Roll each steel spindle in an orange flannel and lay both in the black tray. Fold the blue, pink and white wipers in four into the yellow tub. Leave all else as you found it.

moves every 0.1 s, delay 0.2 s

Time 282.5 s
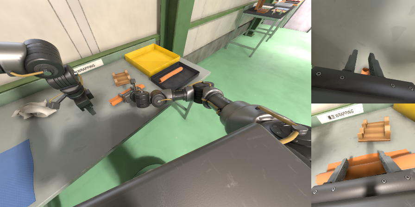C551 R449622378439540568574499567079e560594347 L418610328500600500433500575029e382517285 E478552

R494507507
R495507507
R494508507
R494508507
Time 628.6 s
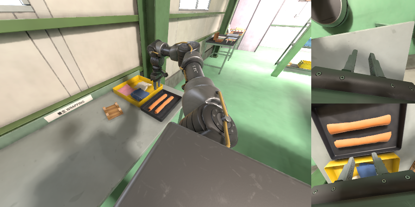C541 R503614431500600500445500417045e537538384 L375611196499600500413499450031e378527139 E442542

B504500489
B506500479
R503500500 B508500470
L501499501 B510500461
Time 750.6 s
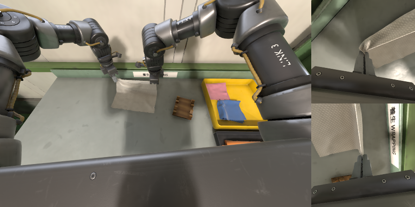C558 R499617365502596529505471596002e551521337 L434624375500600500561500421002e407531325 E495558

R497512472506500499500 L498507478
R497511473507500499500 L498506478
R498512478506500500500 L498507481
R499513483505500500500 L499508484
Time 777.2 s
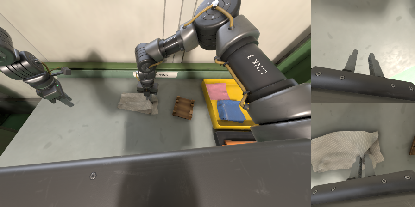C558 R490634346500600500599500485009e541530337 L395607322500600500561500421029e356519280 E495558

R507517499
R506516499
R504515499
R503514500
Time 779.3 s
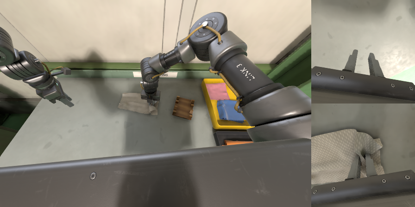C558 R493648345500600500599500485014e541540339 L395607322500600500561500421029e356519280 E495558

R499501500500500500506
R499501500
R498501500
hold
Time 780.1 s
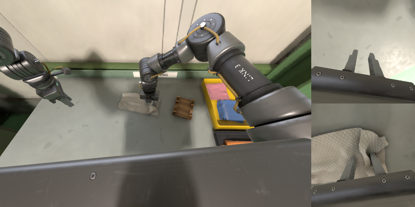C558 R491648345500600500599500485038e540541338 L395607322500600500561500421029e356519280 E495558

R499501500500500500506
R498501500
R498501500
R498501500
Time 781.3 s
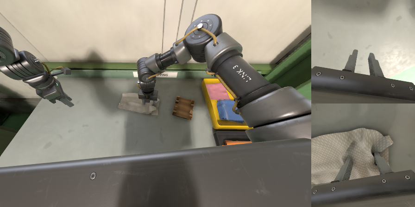C558 R489648346500600500599500485056e538541338 L395607322500600500561500421029e356519280 E495558

R499501500500500500506
R498501500
R497501501
hold
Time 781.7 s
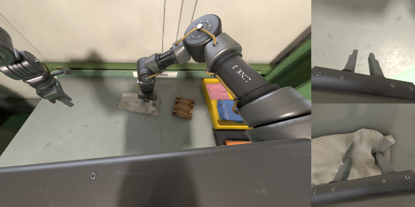C558 R489648346500600500599500485062e537541338 L395607322500600500561500421029e356519280 E495558

R499501501500500501504
R499501500
R498501500
hold
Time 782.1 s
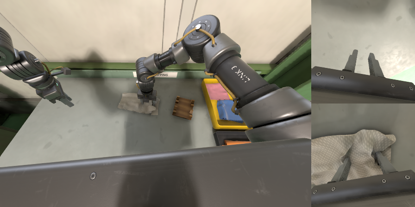C558 R488648346500600500599500485066e537542338 L395607322500600500561500421029e356519280 E495558

R499501500500500500497
R499501500500500500496
R499501501501500500509
hold
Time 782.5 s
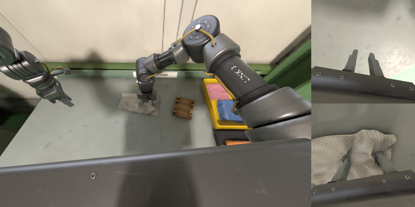C558 R487648346500600500599500485066e536542337 L395607322500600500561500421029e356519280 E495558

R500500500500500501500
hold
hold
hold
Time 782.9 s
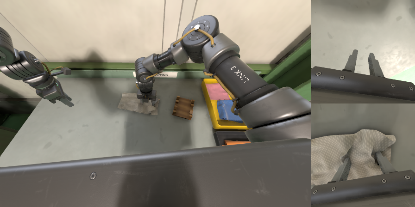C558 R487648346500600500599500485065e536542337 L395607322501600500561500421029e356519280 E495558

R500493500
R501485500
R502476500500502500500
R505471499500504500497e507476499
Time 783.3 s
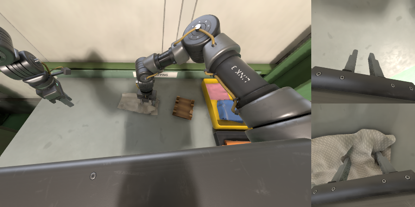C558 R487647346500600500599500485065e537541337 L395607322500600500561500421029e356519280 E495558

R511470498500507500500
R517472497500511500493
R522475496500515500500
R524477496500516500489
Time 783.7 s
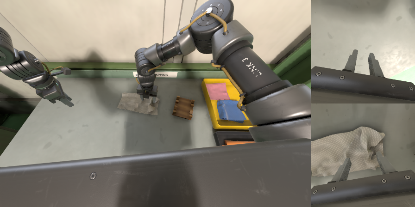C558 R490636346500600500598500480065e540532337 L395607322501600500561500421029e356519280 E495558

R524477496499516500500
R523478495499516500497
R522479495500515500500
R520482496500513500500
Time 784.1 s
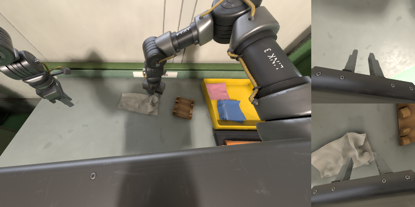C558 R499626344499600500591501459054e552525338 L395607322500600500561500421029e355519280 E495558

R516486498499510500500
R511490498499507499500
R506495499500504499500
hold
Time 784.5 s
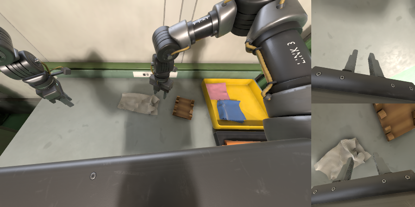C558 R507618342499600500581501442051e562520338 L395607322500600500561500421029e356519280 E495558

hold
R500500500
R500500500500500500497 L501500500500500500503
R499502498500503500500 L506503503500503500500
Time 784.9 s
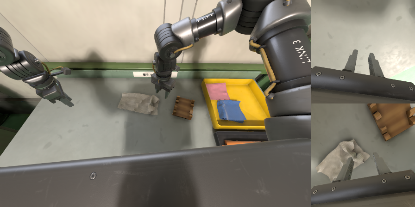C558 R509617342500600500579500439051e563519337 L395607322501600500561500421029e356519280 E495558

R497504497500507500500 L512507506500506500504
R496507496500511500500e494503501 L519512509500508501500
R496508495500514500500 L524516511500511500506
R496509494500515500500 L527517511500512500500
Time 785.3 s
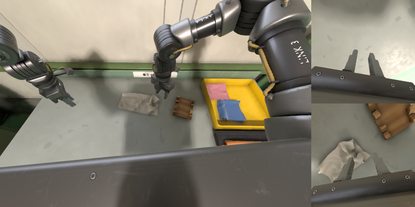C558 R508618341500600500576500435048e562520338 L398608323500600500558500418029e357519283 E495558

R495509493500515500497 L526517512500512500506
R494509493500515500500 L526516512500512500500
R495508494500516500496 L526516512500512500500
R495509494500516500500 L526516511501512500500
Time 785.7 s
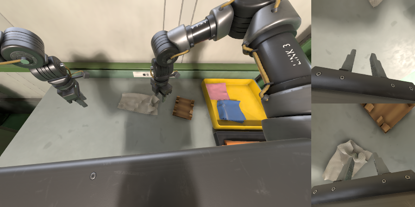C558 R506622339500600500561500421048e560523338 L408615328500600499544500410038e365521294 E495558

R495509494500515500500 L526517511501512500500e522506523
R495509494500515500500 L525518511500513500500
R495509494500515500497 L525519511500515500503
R495509494500515501500 L525520509500516499500
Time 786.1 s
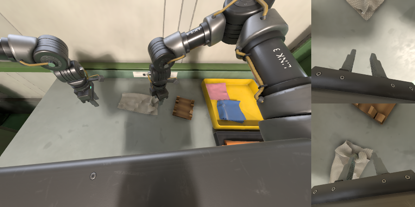C558 R504625336500600500541500409044e557527339 L419622333499600500527500404038e374524305 E495558

R495508494499515501500 L524520508500516499500
R496508494499514500500 L522518507500515500500
R496507495500512500500 L520517507500514500500
R497506495500509500500 L515513505500511500500
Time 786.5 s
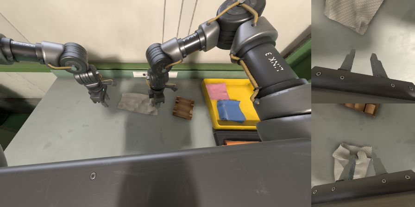C558 R502629334500600500520500402041e556531340 L429631337500600499505499400041e383529313 E495558

R497504496500507500500 L511509503501508500500
L506505501
hold
hold
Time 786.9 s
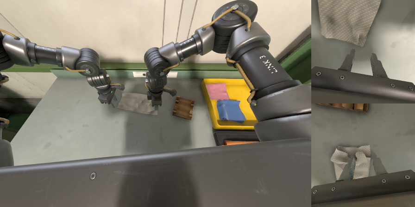C558 R500632332500600499506500400041e554534340 L436636339499600500488500401041e390533318 E495558

hold
R503506500500500500496e500501500 L500503498500501500497
R505513499500500500494 L500507495500502499496
R506516499 L499509493499502499500
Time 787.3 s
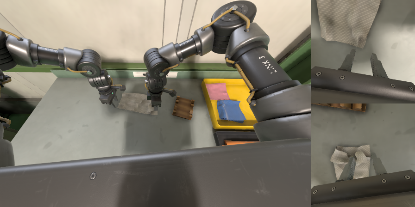C558 R500632332500600500505500400041e554535340 L437637339499600500487500401041e391534319 E495558

R505516499 L499509494499502500500
R505515499 L500509494500503500500
R505515499501501499500 L500509494
R504513499 L500509496500501500500
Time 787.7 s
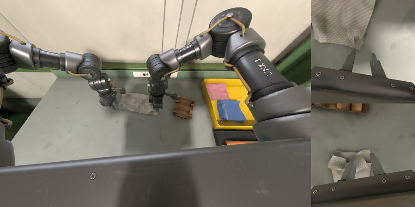C558 R502638332500600500505500400035e555538341 L437641337500600499484499401037e390536318 E495558

R501511500500500500500 L500508498500501500497
R500510500 L500508500
R500509500 L500508500
R500509500 L500507500
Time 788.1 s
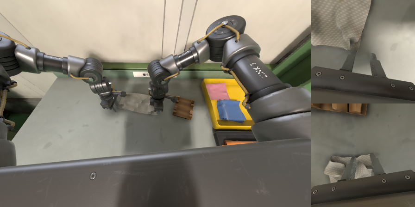C558 R504644332500600500504500400035e555543341 L437644335500600500482500402033e390539319 E495558

R500509500 L500507500
R499506499 L501505503
R497502500 L502502507
R496500500 L502499509e504498502
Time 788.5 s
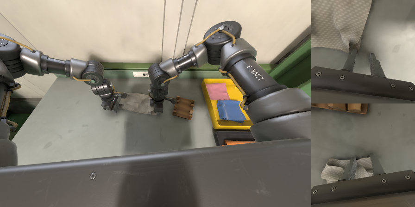C558 R504648332500600500504500400035e554546341 L436648336500600500482500402034e390541319 E495558

R497499500 L502499509e504498502
R497499499 L501500509e504499502
R497500499 L502500509e506499503
R497501500 L502500508
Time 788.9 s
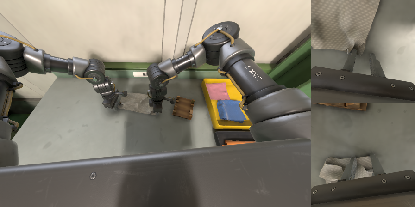C558 R502647332500600500504500400035e553546341 L437647339500600500482500402034e392541320 E495558

R497500500 L502500508
R496500500 L501501508
R496500500 L501500508
L501500505
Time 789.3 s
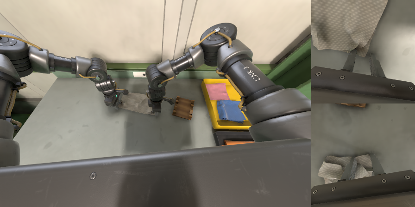C558 R501648331500600500504500400035e552547341 L438648343500600500482500402034e394542321 E495558

hold
hold
hold
L500498500500502500500
L500496501500503500497
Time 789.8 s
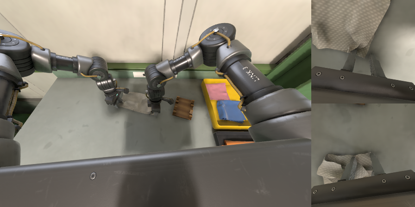C558 R500648331500600500504500400035e551547341 L438648344500600500482500402034e395542322 E495558

L500497503501503500500
L501499505501502500500
L501500506500502500500
L502500506
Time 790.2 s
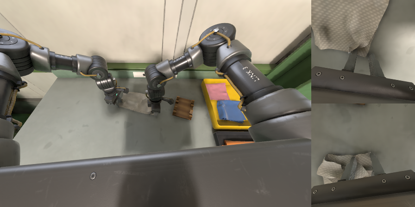C558 R500648331500600500504500400035e551547341 L438647345500600500478500402031e395541322 E495558

L501500506500501500500
L501499505500502500497
L500499504
hold
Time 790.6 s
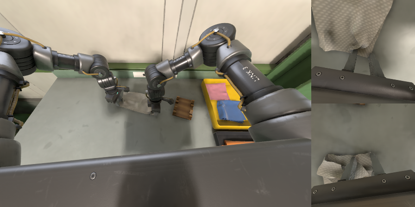C558 R500648331500600500504500400035e551547341 L439647348500600500476500403031e396541322 E495558

L500500500
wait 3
R500501499 L500503500
R500504499 L500507500
R500505500 L500509500
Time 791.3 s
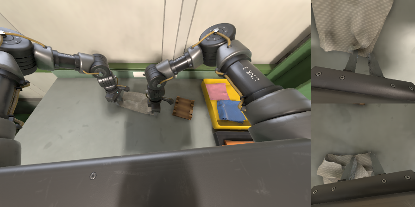C558 R500648331500600500504500400035e551547341 L439647349500600500475500403028e397541322 E495558

R500504500500500500497 L500507500
R500504500500500500496 L500506499
R500503500500500500508 L500505500
L500504500
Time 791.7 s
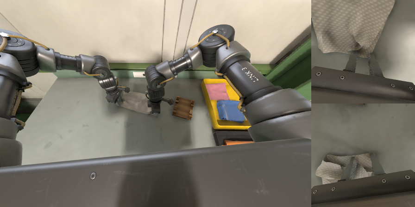C558 R500649332500600500504500400035e551548341 L439649349500600501475501403028e397543323 E495558

R500503501
hold
L500503499
hold
L500503500
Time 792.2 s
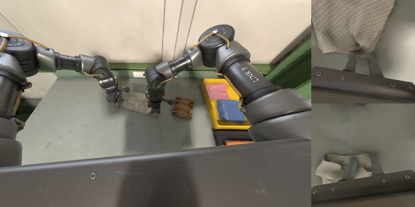C558 R500649332500600500504500400033e551548341 L439649349500600501475501403028e397543323 E495558

R500502501500500500497 L500503500499500500497
hold
hold
L500504499
R500503500
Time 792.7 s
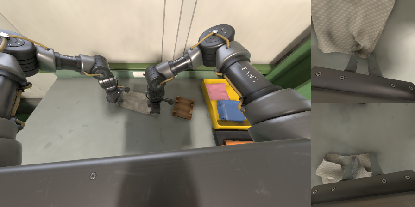C558 R500649332500600500504500400031e551548341 L439649349500600501475501403025e397543323 E495558

hold
L500503500
R500502500
hold
L500504499
R500503500
L500503499
hold
hold
R500502500
hold
hold
R500503500 L500504499
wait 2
R500502500 L500503500
hold
R500503501
L500504499
hold
R500502500
hold
R500503500 L500503499
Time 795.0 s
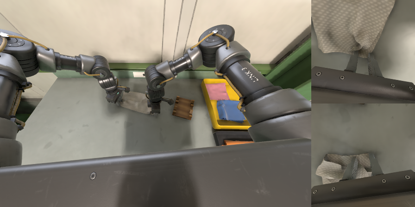C558 R500649332500600500504500400031e551548341 L439649349500600501475501403025e397543323 E495558

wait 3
R500502500 L500504500
hold
hold
R500503501 L500503499
hold
hold
L500504500
hold
R500502500
hold
R500503501
L499503499
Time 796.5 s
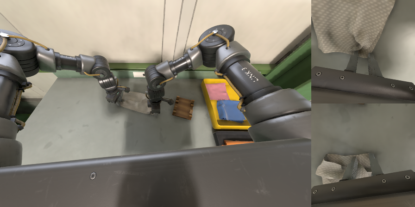C558 R500649332500600500504500400031e551548341 L439649349500600501475501403024e397543323 E495558

hold
hold
L500504500
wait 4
R500502500500500500496 L500503500500500500497
hold
R501503501 L500504499
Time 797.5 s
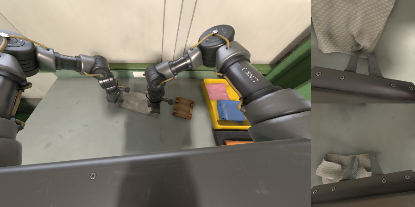C558 R500649332500600500504500400031e551548341 L439649349501600501475501403025e397543323 E495558

hold
R500503501500500500496 L500503499499500501497
hold
R500503500500500500497 L499504500
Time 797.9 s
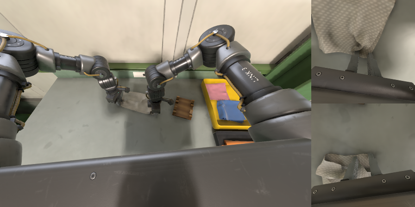C558 R500649332500600500504500400023e551548341 L439649349501600501475501403019e397543323 E495558

R500502500500500500490
R500503500500500500497 L499504499499500500497
R500503501500500500506
L500503499
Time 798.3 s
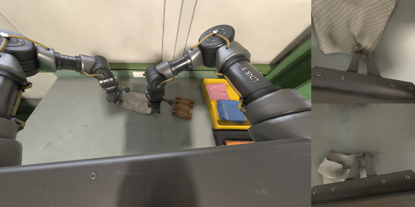C558 R500649332500600500504500400013e551548341 L439649349500600501475501403016e397543323 E495558

hold
R501502500500500499496 L499504499499500500497
R500502500
hold
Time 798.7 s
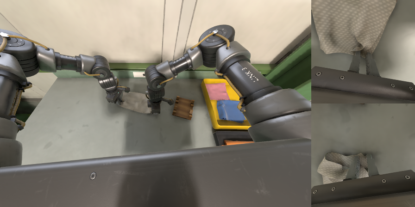C558 R500649332500600500504500400019e551548341 L439649349500600501475501403013e397543323 E495558

R500503501
R500503501499500500496 L499503499500500501497
hold
R501503500500500500500 L500504500499500500500
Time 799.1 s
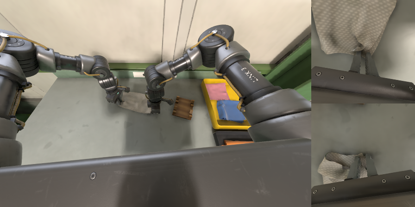C558 R500649332501600501504500400012e550548341 L439649349501600501475501403010e397543323 E495558

hold
R500503500500500500497 L499504499499500500497
hold
L499503499499500501504
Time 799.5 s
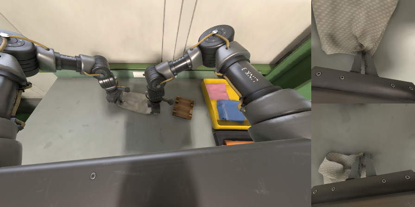C558 R500649332500600500504500400008e551548341 L439649349501600501475501403004e397543323 E495558

hold
R500502500500500500497 L499504500500500500500
L500504500500500500497
R501503501500500500505
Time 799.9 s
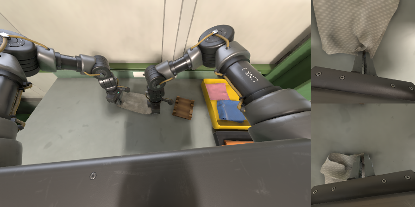C558 R500649332500600500504500400002e551548341 L439649349500600500475500403006e397543323 E495558

hold
R500500501 L500500500500500500507
hold
L500501501
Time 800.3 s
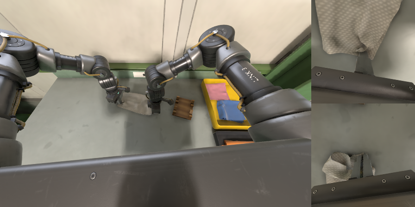C558 R500649332500600501504501400004e551548341 L439649349500600501476501403000e397543323 E495558

hold
hold
R500501500500500500495 L500499500
L499497499499501501509
hold
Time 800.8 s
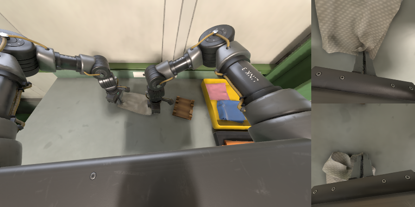C558 R500649332500600500504500400004e551548341 L439649349500600501476501403004e397543323 E495558

L498499498500501500508
L497500497500502500500
L496500496500502500509
L497500497
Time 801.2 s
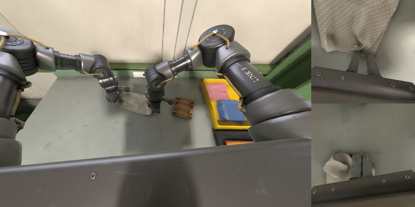C558 R500649331500600500504500400000e551548341 L439648348500600500474500403021e397542323 E495558

L497500498500501500500
hold
L499501499
hold
